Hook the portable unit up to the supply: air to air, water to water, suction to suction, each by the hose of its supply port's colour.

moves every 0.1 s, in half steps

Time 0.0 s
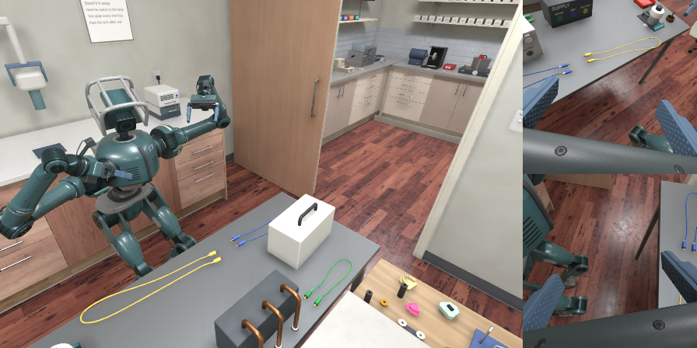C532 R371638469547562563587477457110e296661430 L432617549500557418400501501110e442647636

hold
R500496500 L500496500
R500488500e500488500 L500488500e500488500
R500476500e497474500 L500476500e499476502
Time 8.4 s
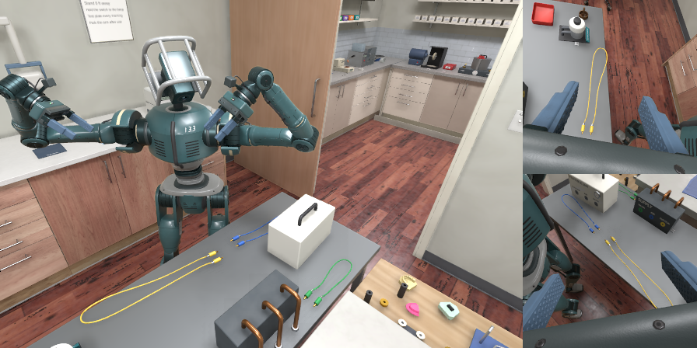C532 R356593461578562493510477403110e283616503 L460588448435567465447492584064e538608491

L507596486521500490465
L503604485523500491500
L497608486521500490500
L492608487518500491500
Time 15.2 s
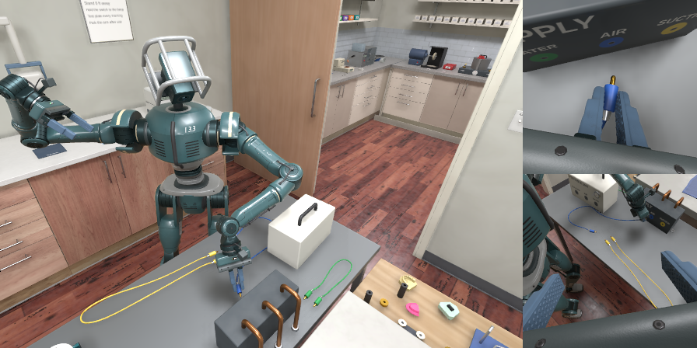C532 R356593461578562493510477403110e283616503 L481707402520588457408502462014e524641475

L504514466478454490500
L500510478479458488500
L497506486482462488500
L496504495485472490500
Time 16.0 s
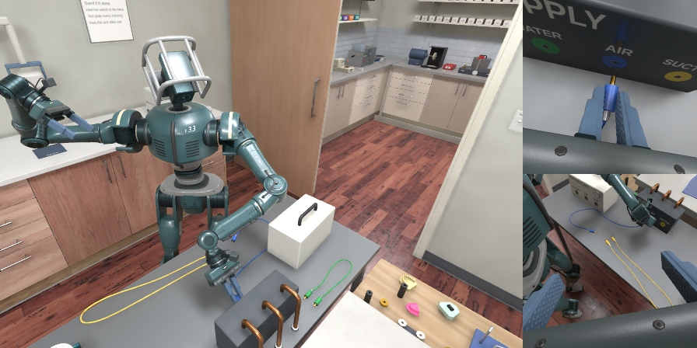C532 R356593461578562493510477403110e283616503 L481710396547575454430500429014e511648467

hold
L508500496502500501500
L517498490502498501500
L516498487
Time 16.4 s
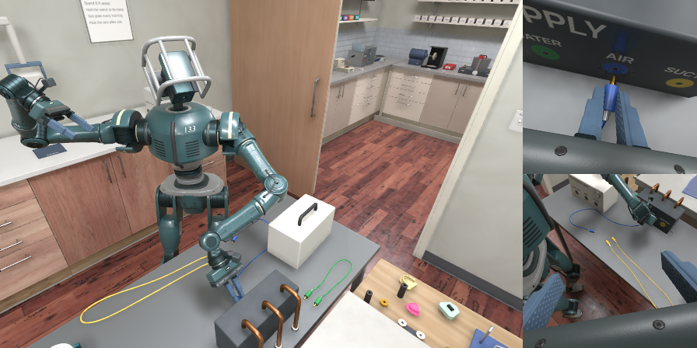C532 R356593461578562493510477403110e283616503 L483710395547576455430500428014e512648467

L511500491
L510500490
L513500487
L515498486498498499500
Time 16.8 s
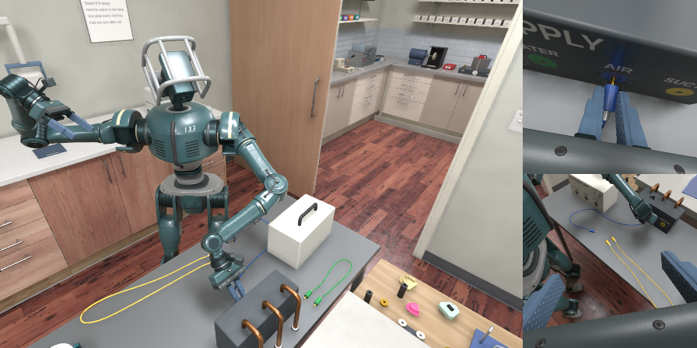C532 R356593461578562493510477403110e283616503 L484710393547576455430500428014e512647467

L520498482496498495500
L523500480496498495500
L526498476493498496500
L531498473492498494500
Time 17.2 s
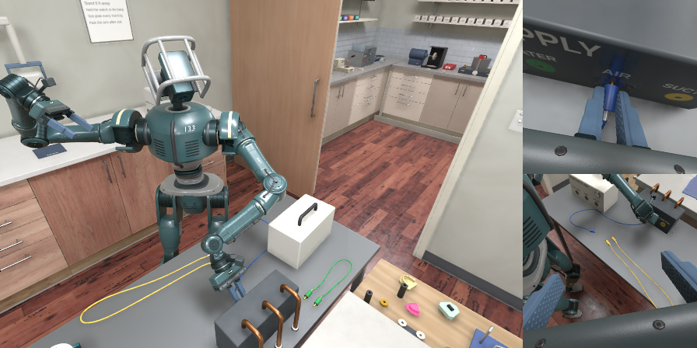C532 R356593462578562493510477403110e283616503 L485710392548576455431501428014e511647467

L536498469493498493500
L536498469493498493500
hold
L535498470
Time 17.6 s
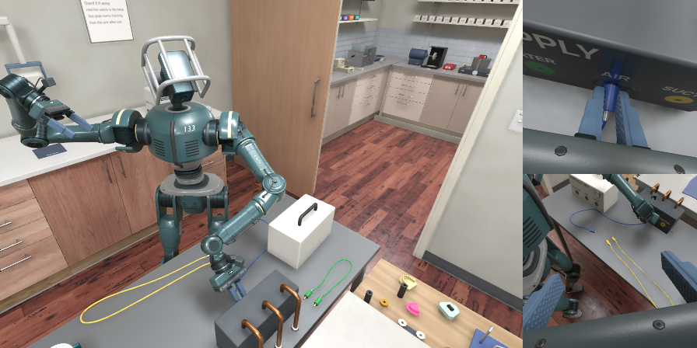C532 R355593462578562493510477403110e283616503 L486710392549575456431502427014e511647466

hold
hold
L536500472
L539502471
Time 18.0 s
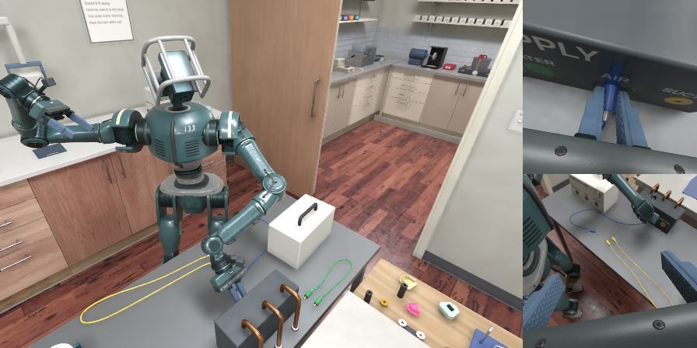C532 R355593462578562493510477403110e283616503 L486710391548575455431501427014e511647466

L539502471490496493500
hold
hold
L525502481498498496500
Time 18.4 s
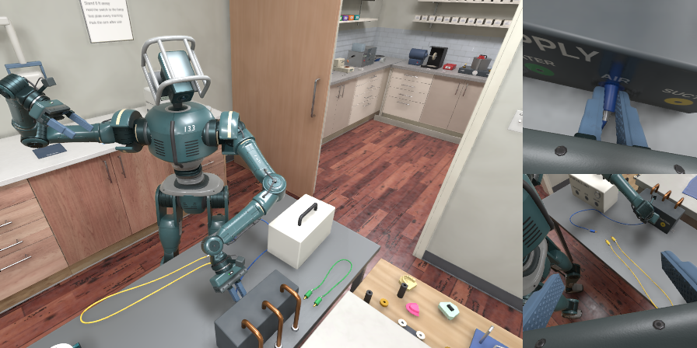C532 R355593462578562493510477403110e283616503 L486710391549575455431501427014e511648467

L514502490500500500500e504494501
L505502496e503492499
L500502500498500499511
hold
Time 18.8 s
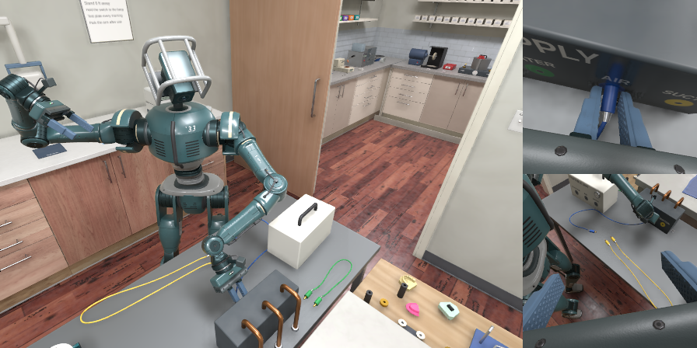C532 R356593461578562493510477403110e283616503 L486710391548576456431501427024e511646466

hold
L499500502
L498498503498500499509
L497494505
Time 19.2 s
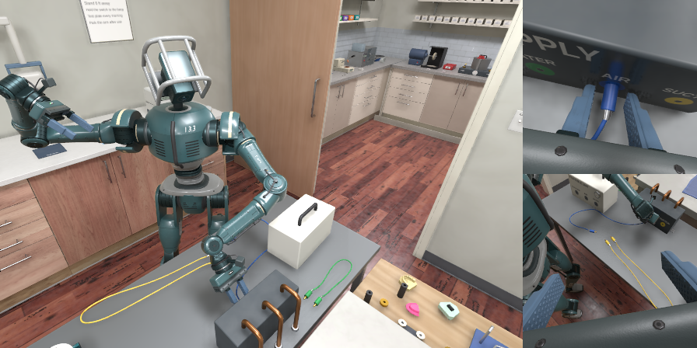C532 R356593461578562493510477403110e283616503 L486709392549575455431501427034e511647466

L494486508500502500500
L493474517502504504500
L497466529504506505500
L508456549506514509500
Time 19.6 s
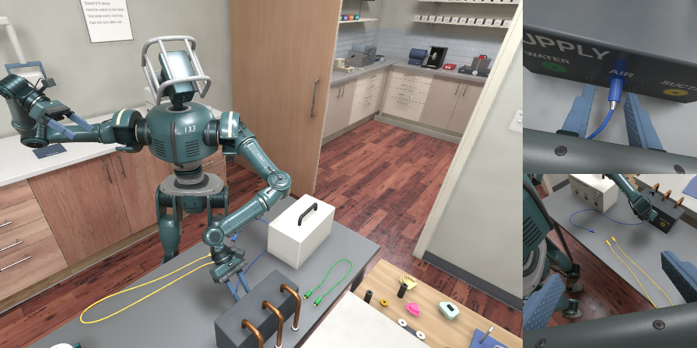C532 R356593461578562493510477403110e283616503 L485704397545577455428501430034e515644468

L519452561508522513500
L530450566512526515500
L540452566513530516500
L550452561515534517500
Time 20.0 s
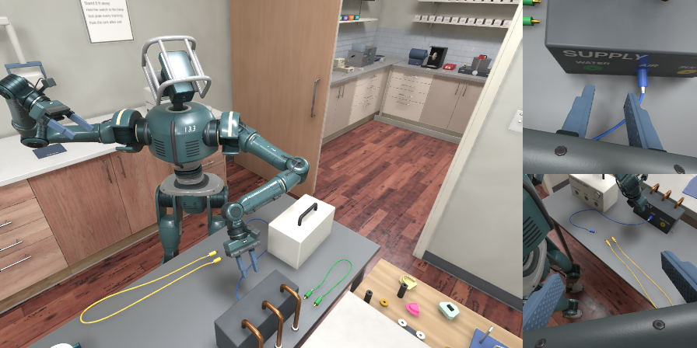C532 R356593461578562493510477403110e283616503 L492693411527585454416497446034e532637482

L562454554516538516500
L571458541515540513500
L577464526514540512500
L584472511513542509500
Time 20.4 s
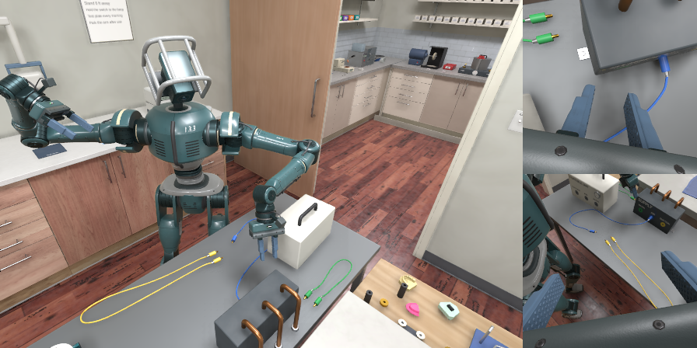C532 R356593461578562493510477403110e283616503 L507685418506591458404493472034e544628502

L593480503511544505500
L594492494505546503500
L591504487502546501500
L590518481498546499500
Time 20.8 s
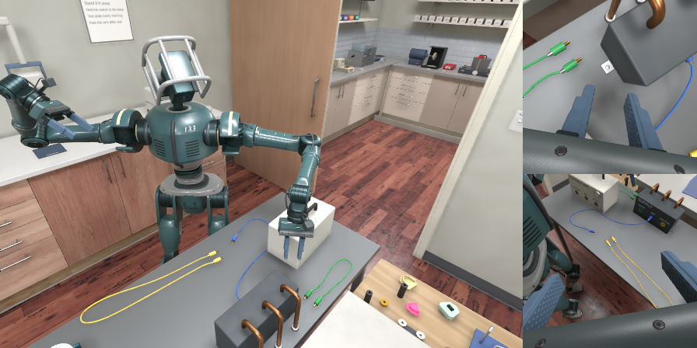C532 R356593461578562493510477403110e283616503 L527683417491592462400492504034e547625511

L591530480494548498500
L583544484488550499500
L576552489486548500500
L565564496483548500500
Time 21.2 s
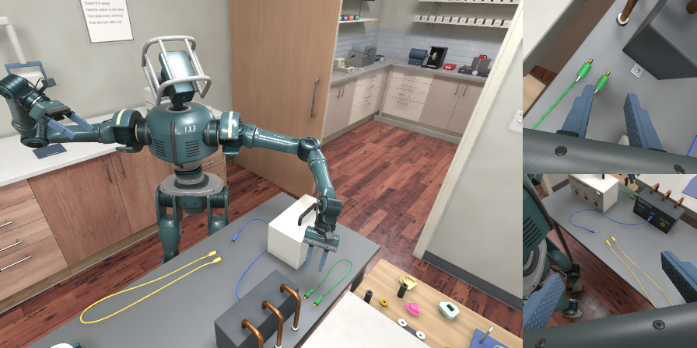C532 R356593461578562493510477403110e283616503 L544693413477589460408494538034e546628509

L557572505479550503500
L544570513479544503500
L532560517482536502500
L519544515486526503500
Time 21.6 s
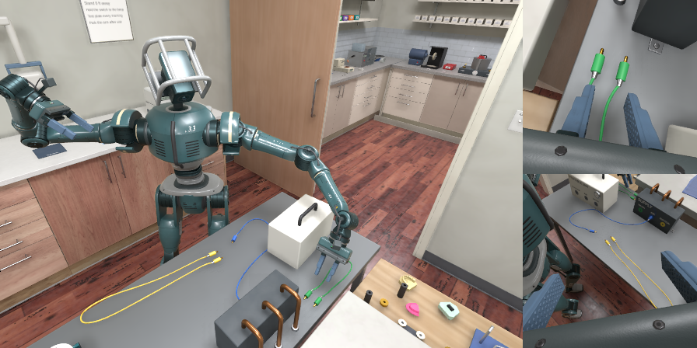C532 R356593461578562493510477403110e283616503 L553707416463583457423499564034e543635504

L510528510491516503500
L504514505497508501500
hold
hold
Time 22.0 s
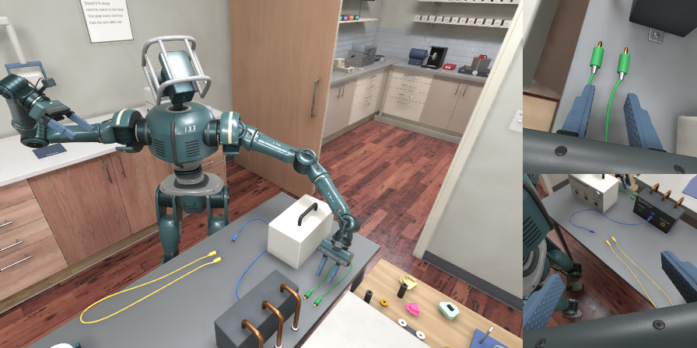C532 R356593461578562493510477403110e283616503 L554710417460581457427500568034e542638502

hold
B500502497
B500509487
B500516476
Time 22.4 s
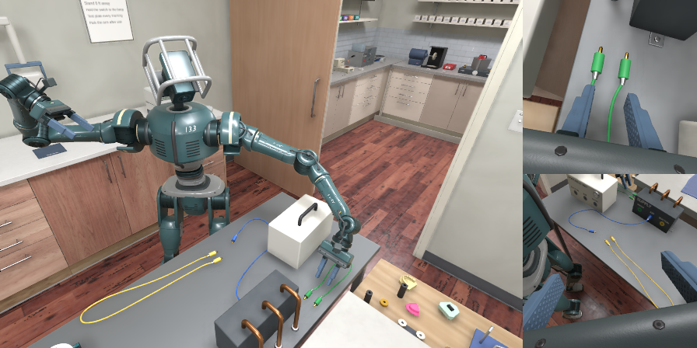C532 R356594462578562491507477403110e284616505 L553709414460581458428500569034e543638500

B500520470
B500517475
B500509487
hold
